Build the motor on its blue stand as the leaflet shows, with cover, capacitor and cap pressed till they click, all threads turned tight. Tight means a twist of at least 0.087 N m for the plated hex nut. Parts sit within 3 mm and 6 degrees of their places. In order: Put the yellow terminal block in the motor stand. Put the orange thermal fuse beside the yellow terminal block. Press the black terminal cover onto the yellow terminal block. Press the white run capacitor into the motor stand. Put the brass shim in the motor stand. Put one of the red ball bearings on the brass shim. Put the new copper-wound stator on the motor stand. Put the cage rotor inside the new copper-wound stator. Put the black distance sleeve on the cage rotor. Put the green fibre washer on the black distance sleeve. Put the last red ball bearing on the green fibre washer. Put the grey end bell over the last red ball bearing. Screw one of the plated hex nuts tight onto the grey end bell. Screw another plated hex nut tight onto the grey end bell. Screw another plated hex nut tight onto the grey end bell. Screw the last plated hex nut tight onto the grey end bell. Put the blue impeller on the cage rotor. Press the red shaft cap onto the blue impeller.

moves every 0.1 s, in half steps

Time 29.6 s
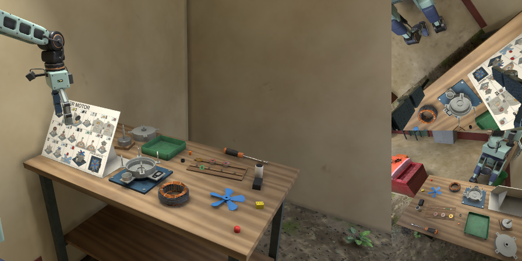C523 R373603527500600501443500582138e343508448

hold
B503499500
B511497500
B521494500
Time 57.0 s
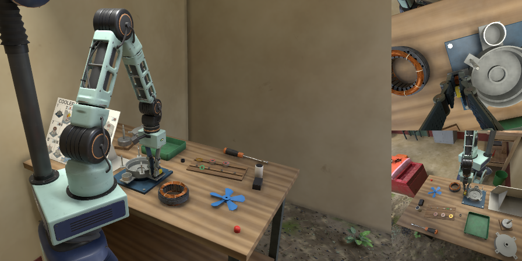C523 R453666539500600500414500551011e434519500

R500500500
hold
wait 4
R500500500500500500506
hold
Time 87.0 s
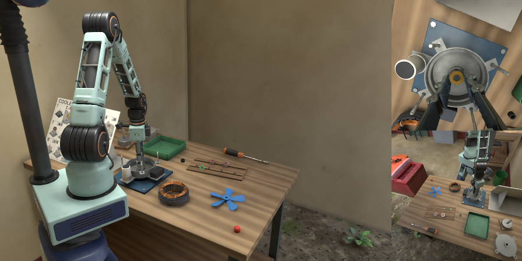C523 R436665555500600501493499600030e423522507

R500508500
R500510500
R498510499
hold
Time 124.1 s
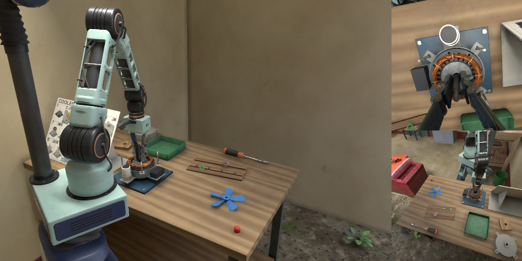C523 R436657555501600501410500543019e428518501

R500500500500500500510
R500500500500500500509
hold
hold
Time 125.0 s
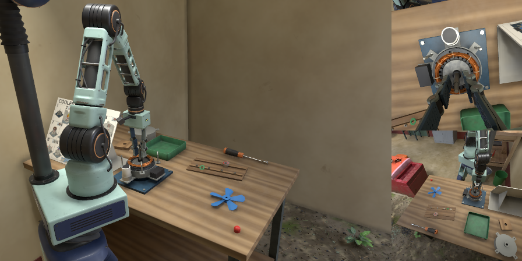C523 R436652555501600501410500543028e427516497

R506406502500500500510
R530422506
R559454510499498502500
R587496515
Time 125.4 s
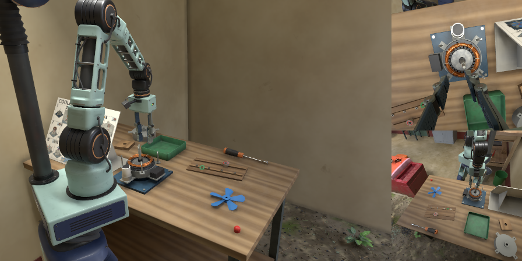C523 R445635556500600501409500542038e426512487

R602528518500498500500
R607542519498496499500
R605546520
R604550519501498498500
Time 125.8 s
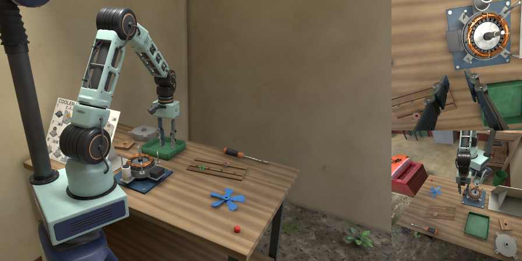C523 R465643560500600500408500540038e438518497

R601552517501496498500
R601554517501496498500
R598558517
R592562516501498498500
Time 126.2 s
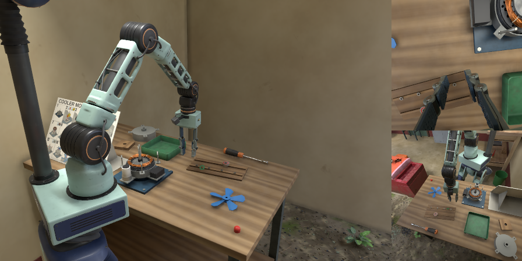C523 R488655563500600500408500538038e452529506

R583562514
R559554510501498498500
R534544507
R512524504
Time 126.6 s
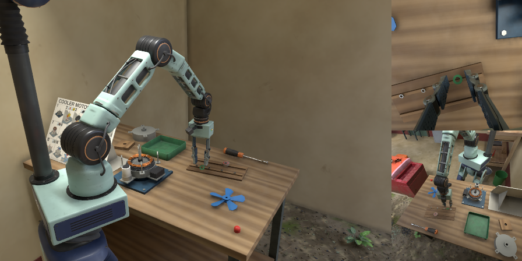C523 R502668565500600500407500537038e462540512

R503506502
hold
hold
R500500500501502498500
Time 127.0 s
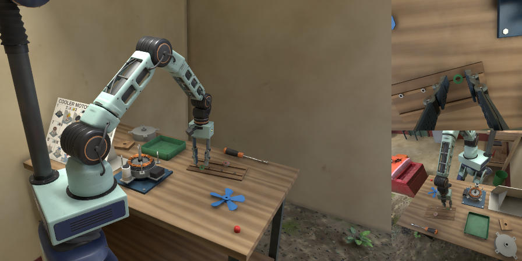C523 R502668566501600500407501537038e462541512

R500498500500504500500
R499498502500504500500
hold
hold
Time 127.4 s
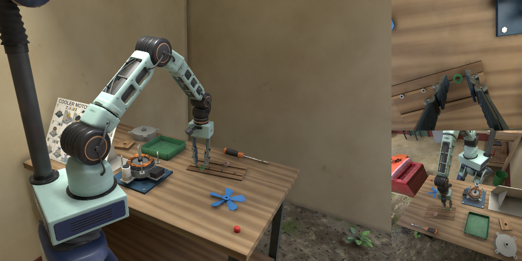C523 R502668566501600500408501539038e462540512

hold
R501504498500494500494
R502510497500488500500
R501516496502490501500
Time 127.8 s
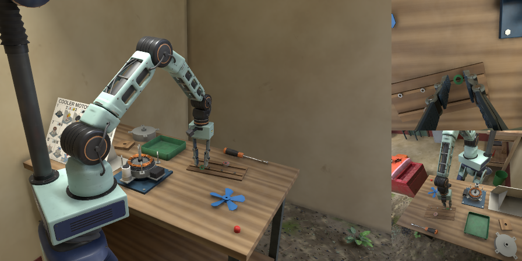C523 R502669565501600500406501534032e462541512

R498520499
R499522502
R499522502
R500516500
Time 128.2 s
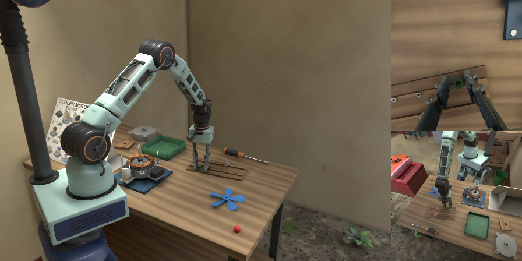C523 R502674565500600501406500533032e464543513

R500510500
R502504501
hold
hold
hold
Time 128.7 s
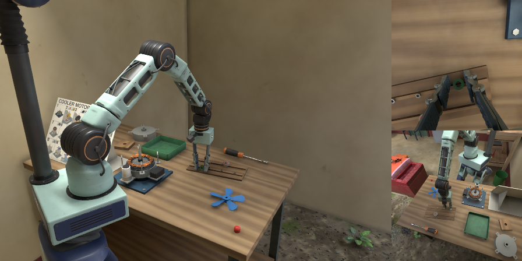C523 R502675565501600501406500533032e464544514

R500500500500500500496
R500500503500500500488
hold
hold
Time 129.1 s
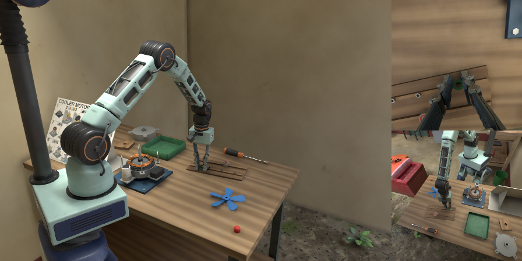C523 R502675566501600501406500533022e464544514

hold
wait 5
R500480500
R494456498497500500500
R467436494490500503500
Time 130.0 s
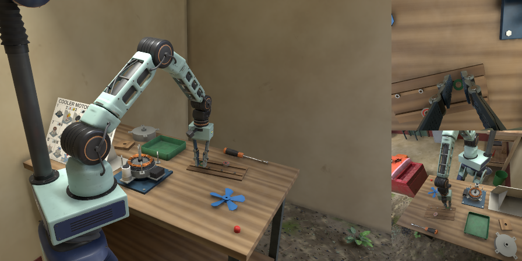C523 R501668565500600499406500533022e463542512

R438430488484500506500
R418430484480500508500
R408434482478500511500
R403438481476500510500
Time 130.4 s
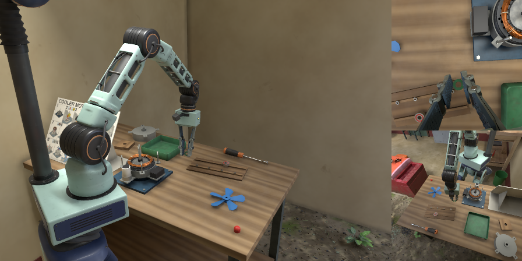C523 R482653562494599485406499533022e453533511

R401440481475500512500
R401442481475500512500
R398444482475500512500
R396448481473500510500
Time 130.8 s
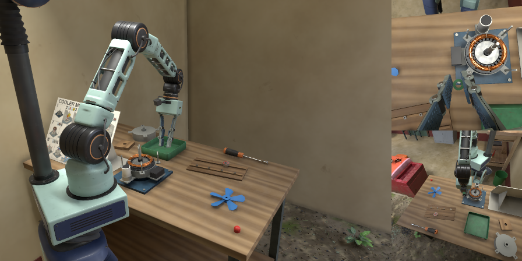C523 R460641558487594468406498533022e444529511

R396450481472502512500
R396458481474502513500
R402470483475500512500
R429496487481500509500
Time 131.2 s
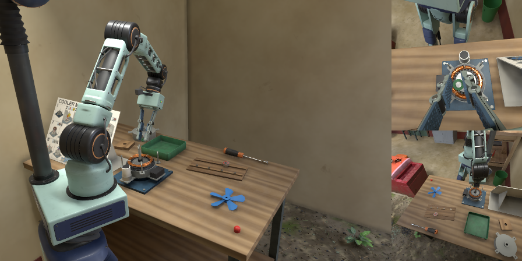C523 R441633554481586453406497534022e437529514

R461518492489500505500
R488518496
hold
hold
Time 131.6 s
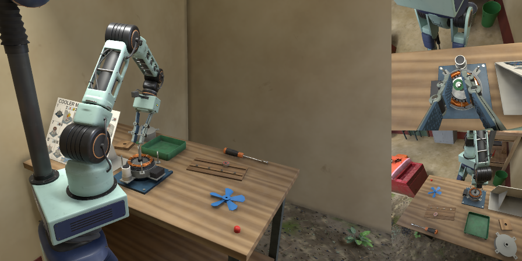C523 R436636553479583449406497534022e437531516

R500500500
hold
R500504500
R500508500499500502500
R500516500
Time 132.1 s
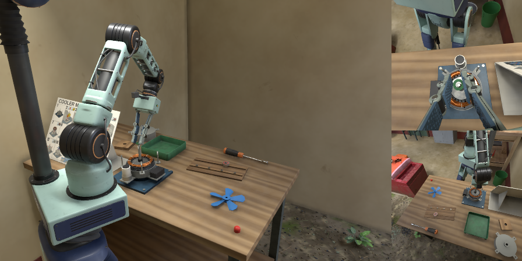C523 R436636553479583449406497534022e437531517

R500522500
R501524498
R500522500
R500516500
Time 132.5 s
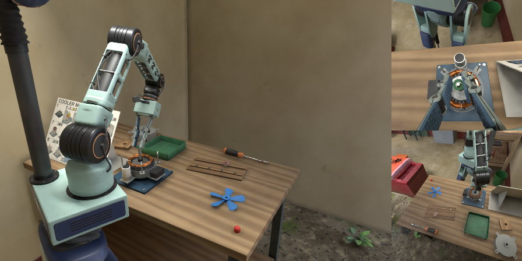C523 R436642553478583448406496534022e438534519

R500510500
R500506500
hold
hold
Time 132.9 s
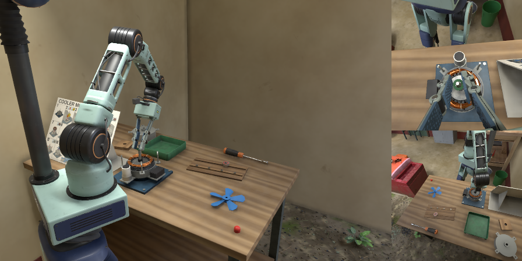C523 R436643553478583448406496534022e438534519

hold
R500504500
R500510500
R500516500
R500520500
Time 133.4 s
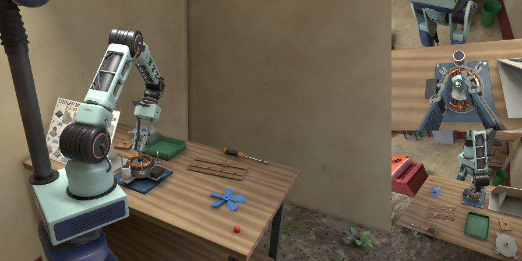C523 R436645553478583448406496534022e438535520

R500524500
R500530500
R500530500
R500526500
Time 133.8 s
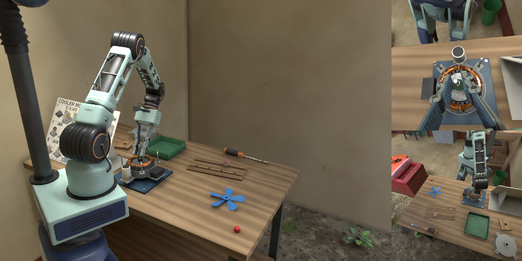C523 R436651554478583448406497534022e439538523

R500520500
R500516500
hold
hold
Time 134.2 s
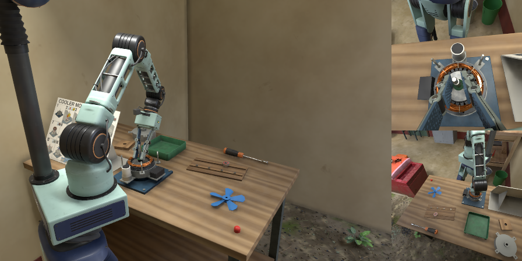C523 R436655554478583448406496534022e440540524

hold
R500500500502500501510
hold
R500500500500500500500
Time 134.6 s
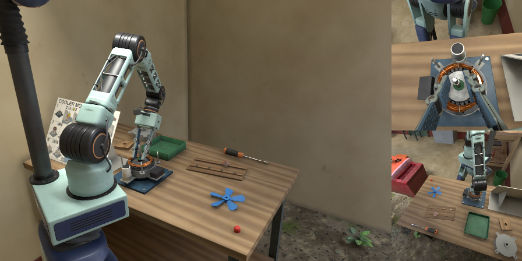C523 R436655553478583449406496534032e440539524

hold
hold
hold
R500474500
R500442500
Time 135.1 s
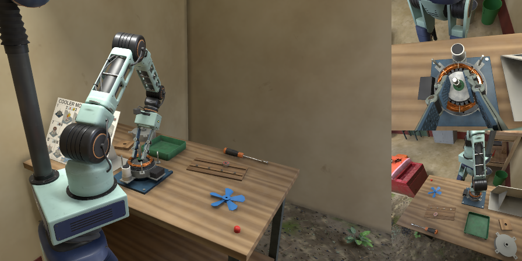C523 R436652554478583449406496534032e439538523

R503412500
R513400502501500498514
R554434514508498496500
R598480525516498494500
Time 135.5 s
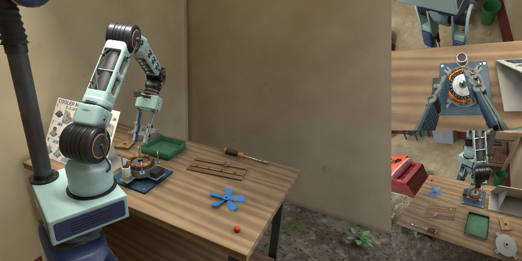C523 R438635554479584451406496534034e438530515

R620512528519498494500
R622526527520498492500
R617534528519496491500
R618538527519496491500
